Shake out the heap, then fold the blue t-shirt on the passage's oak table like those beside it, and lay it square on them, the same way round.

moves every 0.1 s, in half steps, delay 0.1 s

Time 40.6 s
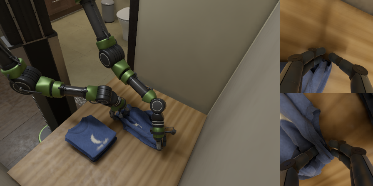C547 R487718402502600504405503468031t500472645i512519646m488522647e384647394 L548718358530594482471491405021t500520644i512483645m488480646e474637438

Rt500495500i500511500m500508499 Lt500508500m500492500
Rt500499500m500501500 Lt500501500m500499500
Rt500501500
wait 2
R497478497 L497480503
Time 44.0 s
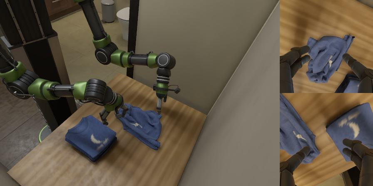C547 R485683373501600499411501454072t500455646i512544647m488544646e387646386 L540677397512599493470496405072t500545645i512456646m488456646e464646456

R539498461496492494500 L437498565507506509500
R545498461496492492500 L435498566507506509500
R549498462496492492500 L432498568507506509500
R555498464496490492500 L429500571506506508500
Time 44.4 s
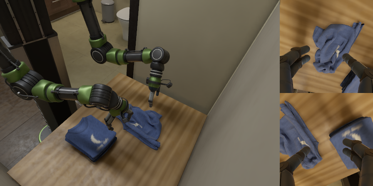C547 R492683367504600498413502450072t500455646i512544647m488544646e392644384 L531677406507600496468498405072t500545645i512456646m488456646e459648460

R559498465496490494500 L426500572505506510500
R566496468496492494500 L424498573505506510500
R569496473496492494500 L425498569507506509500
R551498482 L445498549
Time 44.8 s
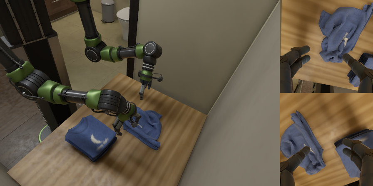C547 R502683362507600496416503446072t500455646i512544647m488544646e400639381 L519677418502600498465499406072t500545645i512456646m488456646e450650465

R527498490 L467498527
L486498510501500503500
R500498500499500497500
hold
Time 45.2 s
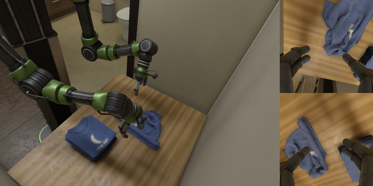C547 R507683360508600495417504444072t500455646i512544647m488544646e406635379 L514677423500600500464500407072t500545645i512456646m488456646e444651468

R497498501
R497502501 L498502499
R498516499e503516499 L498516499e503518499
R496534499e503534499 L498534499e503536499
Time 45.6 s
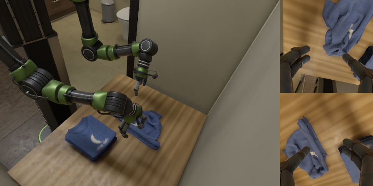C547 R508683360509599494417504444072t500455646i512544647m488544646e406636379 L514678423500600500464500407072t500545645i512456646m488456646e444651468

R496552499e501550498 L498552499e500550500
R498560499e501554498 L498562499e500554500
R497562501e501554498 L497562501e498556499
R497554501e503554499 L496554501e500556500
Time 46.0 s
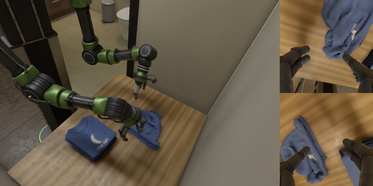C547 R508691360509599495417504444072t500455646i512544647m488544646e406642379 L514686423500600500464500407072t500545645i512456646m488456646e444657468

R497536501e503548499 L497536501e505550498
hold
hold
hold
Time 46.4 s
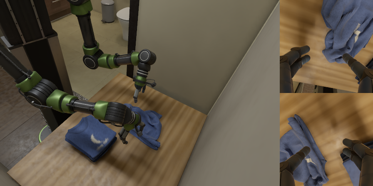C547 R508697360509599494417504444072t500455646i512544647m488544646e406650379 L514692423500600500464500407072t500545645i512456646m488456646e444665468

R496500501
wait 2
R499504504502496501500t500504500i500496500m500496500 L485504495500488500500t500496500i500504500m500505500
R501510509501492503500t500512500i500488500m500488500 L474508491500478500500t500488500i500512500m500512500
R502516511501490503500t500512500i500488500m500488500 L464510488500468500500t500488500i500512500
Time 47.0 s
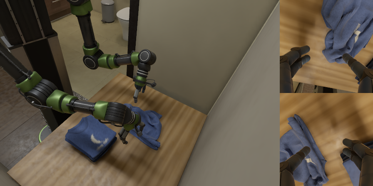C547 R508698360509600495417504444068t500457646i512542647m488542646e406650379 L513693423500600500467500406067t500543645i512458646m488459646e442666468

R504518514501488504500t500512500i500488500m500488500 L462512487501464498500t500495500i500504500m500504500
R504518514502488505500t500504500i500497500m500497500 L462512487501464498500t500484496i500512498m500512498
R503518516502488505500t500516496i500488498m500488498 L462512487500464500500t500496500i500503500m500503500
R503518516503488503500t500503499i500498499m500498499 L462512487498464499500t500486497i500511498m500511498
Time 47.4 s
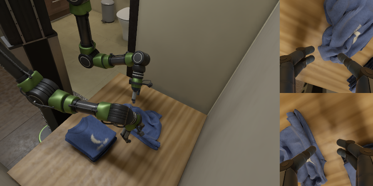C547 R508701362507600496421503439044t500469646i512530647m488531647e408649379 L509695421500600501483501401046t500531645i512468646m488468646e436666471

R504516514501488503500t500514496i500488497m500488497 L462512487498462499500t500506502i500498501m500497501
R504518514501488503500t500496502i500501501m500501501 L462512489499462497500i500497501
R504518514503490503500 L462512487500462500500
R503518516503490503500 L462512487500464500500
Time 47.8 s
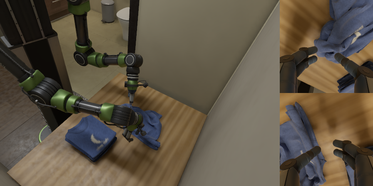C547 R509704364505600497425502434025t500479643i512522645m488522645e410647379 L503697419500600500504500400040t500529645i512471646m488471646e429666475

R504516514502488505500 L462512487498464499500
R504518514501488504500 L462514487498464499500
R504518514501488504500 L462514487499464497500
R503516516501488503500 L462512487501464498500
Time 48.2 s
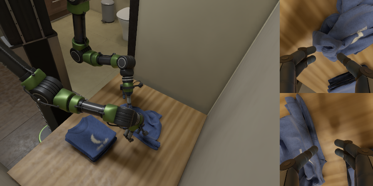C547 R510707367502600499429501429036t500473646i512526647m488526646e413645378 L497699417500600500525500403045t500532646i512469647m488469646e423665480

R502516513503490503500 L464512488500466500500
R501510511 L474508491500474500500
R501504504502496501500
hold
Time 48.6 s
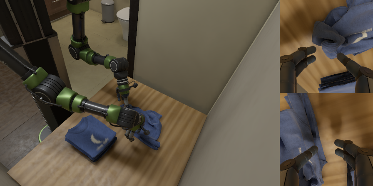C547 R511710369500600500434500425036t500473646i512526647m488526646e417642378 L491701414500600500544500410045t500532646i512469647m488469646e419664485

R497500501
hold
hold
hold
R494504500 L496506501495498496500t500499500
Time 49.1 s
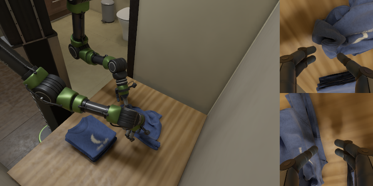C547 R511710369500600500434500425036t500473646i512526647m488526646e417642378 L491701414500600500545500411045t500532646i512469647m488469646e419663485

R492510499500498500500 L493514502489494494500t500494499i500504500m500504500
R487516500 L491520501484492490500t500498500i500502500m500502500
R487518502498496499500 L493522502482490490500t500493498i500506499m500506499
R487518502 L492522504482490490500t500501500i500500501m500500501
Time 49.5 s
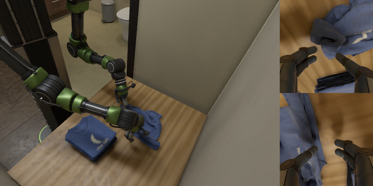C547 R510712369500600500435500424036t500473646i512526647m488526646e416643378 L491704414503600495548494412040t500529645i512472647m488472646e416662488

R489518502500496500500 L492524504482490490500i500499500m500499500
R489516502 L491524501482490490500
R490518503500498500500 L491524501482492490500
R494518504 L493522502486492491500
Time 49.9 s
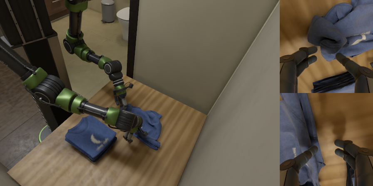C547 R509715370500600500436500423036t500473646i512526647m488526646e415643378 L490708414509598485552483416040t500529645i512472646m488472646e410660493

R499516508 L495522502488494492500
R502512511 L496522501
R506506515 L498522499
R509502518 L499522497
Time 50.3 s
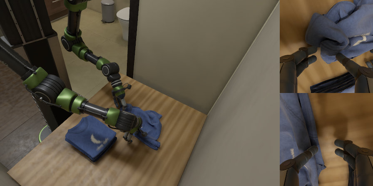C547 R509718371500600500437500423036t500473646i512526647m488526646e416643379 L489712414514597479554475419041t500530645i512472646m488471646e407658496

R511500518 L499524497
R510500520 L499522497
R509500518 L498522499
R504498514
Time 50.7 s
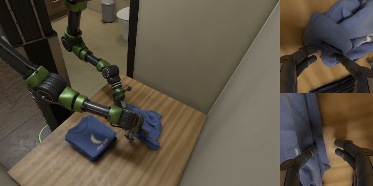C547 R511718374500600500437500423036t500473646i512526647m488526646e418642380 L490716414514597479554475419041t500530645i512472646m488471646e407658496

L498508499
hold
hold
hold
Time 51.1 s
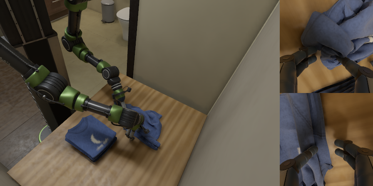C547 R511718375500600500437500423036t500473646i512526647m488526646e418642380 L490717414514597479554475419041t500530645i512472646m488471646e407658496

hold
R497500497 Lt500496500i500505500m500504500
R496500494500498500500
R494500494 Lt500496500m500504500
R494498494 Lt500496500i500505500m500504500
Lt500496500m500504500
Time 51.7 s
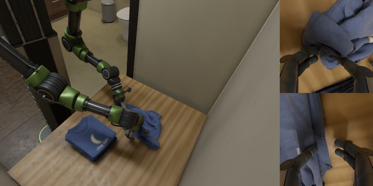C547 R511719375500600500437500422036t500473646i512526647m488526646e418641380 L490717414514597479554475419033t500526645i512476646m488475646e407658496

R495500496 L497498501t500496500i500505500m500504500
Lt500496500i500505500m500504500
R496502499 Lt500496500i500505500m500504500
Lt500496500i500505500m500504500
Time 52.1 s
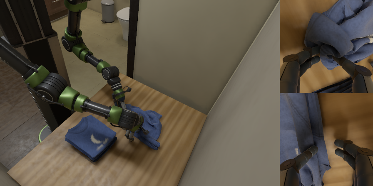C547 R511719374500600500437500422036t500473646i512526647m488526646e418642380 L490717414514597479554475419024t500521645i512481647m488479646e407658496

R498502499 Lt500496500i500505500m500504500
R498504499 Lt500496500i500505500m500504500
R498506499 Lt500496500i500505500m500504500
R498506499 Lt500495500i500505500m500504500
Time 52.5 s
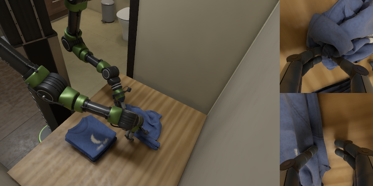C547 R511719374500600500437500422036t500473646i512526647m488526646e418641380 L490717414514597479554475419014t500517645i512486647m488484646e407658496

R498506499 Lt500495500i500506500m500504500
Lt500495500i500506499m500504500
Lt500495500i500506499m500504500
Lt500495500i500506499m500504500
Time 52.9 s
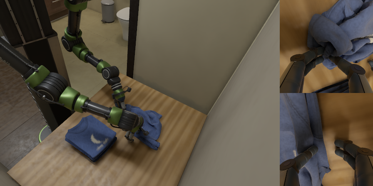C547 R511721374500600500437500422036t500473646i512526647m488526646e419641379 L490717414514597479554475419003t500511646i512492647m488489646e407658496

Lt500494500i500506500m500505500
Lt500493499i500506499m500505500
Lt500498499i500507499m500506500
Li500504498m500506499
R496502501 Lm500507499
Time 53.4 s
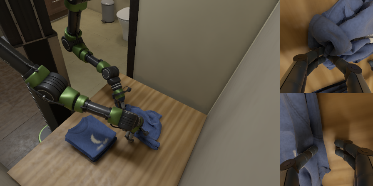C547 R511721374500600500437500422036t500473646i512526647m488526646e419641379 L490717414514597479554475419000t500510647i512494649m488493648e407658496

R496504501 Lt500486494i500511495m500508496
R497506501 Lt500474486i500521490m500517491
R497506501 Lt500464476i500529483m500526484
Rt500499500 Lt500464475i500529482m500527483
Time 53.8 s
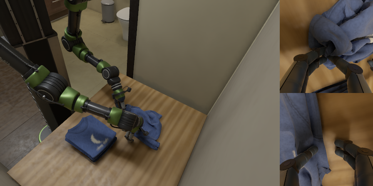C547 R511721374500600500437500422036t500473645i512526647m488526646e419641379 L490717414514597479554475419000t500508646i512495647m488495647e407658496

Lt500465476
R496502499t500498500 Lm500526484
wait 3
R497502501t500500501i500497500m500498500
Rt500503501i500495500m500495500
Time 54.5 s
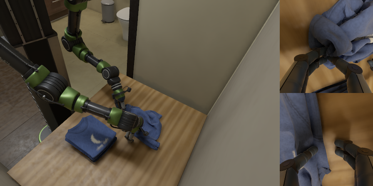C547 R511721374500600500437500422036t500473645i512526647m488526646e419641379 L490717414514597479554475419000t500508646i512496647m488496647e407658496

Rt500504500i500495500
Rt500505500i500495500m500495500
Rt500505500i500495500m500495500
Rt500504500i500495500m500495500
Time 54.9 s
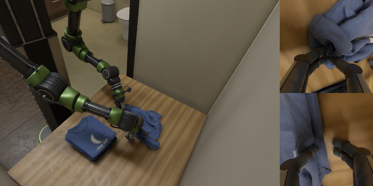C547 R511721374500600500437500422028t500476645i512521647m488521646e419640379 L490717414514597479554475419000t500508646i512496647m488496647e407658496

Rt500504500i500495500m500495500
Rt500504500i500495500m500495500
Rt500504500i500495500m500495500
Rt500504500i500495500m500495500
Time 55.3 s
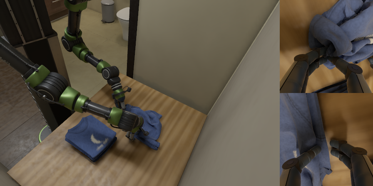C547 R511721374500600500437500422016t500481645i512514647m488515646e419640379 L490717414514597479554475419000t500508646i512496647m488496647e407658496

Rt500504500i500495500m500495500
Rt500504500i500495500m500495500
R494504500t500504501i500495500m500495500
Rt500504501i500495500m500495500
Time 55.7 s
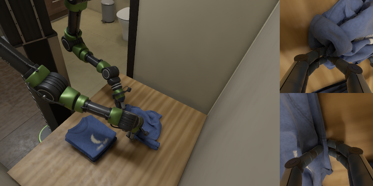C547 R511721374500600500437500422007t500485645i512509647m488510647e419640379 L490717414514597479554475419000t500508646i512496647m488496647e407658496

Rt500504500i500494500m500495500
Rt500505500i500494500m500495500
Rt500505500m500494500
R496506499t500503498i500496498m500496498
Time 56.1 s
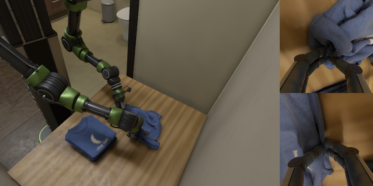C547 R511721374500600500437500422000t500489646i512503647m488505647e419641379 L490717414514597479554475419000t500508646i512496647m488496647e407658496

Rt500517491i500485492m500485492
R496506499t500529482i500476486m500476486
Rt500534478i500472483m500472483
R496502501
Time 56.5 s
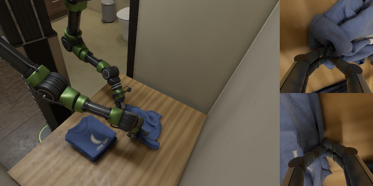C547 R511721374500600500437500422000t500492644i512500646m488502646e419640379 L490717414514597479554475419000t500508646i512496647m488496647e407658496

Rt500532479m500474484
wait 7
R496496501e503492499 L498494499
R496486501e503482499 L498482499e503484499
R496470499e503466499 L498466499e501468498
R498452499e501454498 L498452499e501456498
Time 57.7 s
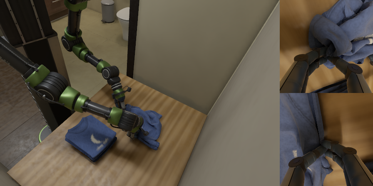C547 R511721374500600500437500422000t500492644i512500646m488502646e419640379 L490716414514597479554475419000t500508646i512496647m488496647e407657496

R498436499e498450499 L497438501e500448500
R496432501e496448501 L497432501e500446500
R496436501e498446499 L497436501e500444500
R497440501e501442498 L498440499e503444499
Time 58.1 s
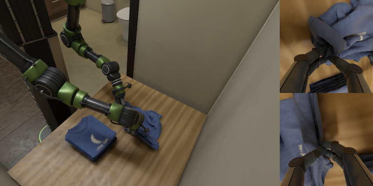C547 R511712374500600500437500422000t500492644i512500646m488502646e419632380 L490707414514597479554475419000t500508646i512496647m488496647e407649496

R498442499e503440499 L498442499e503444499
R498438499e503442499 L498440499e503444499
R498440499e501442498 L497440501e500444500
R497440501e503442499 L497442501e500444500
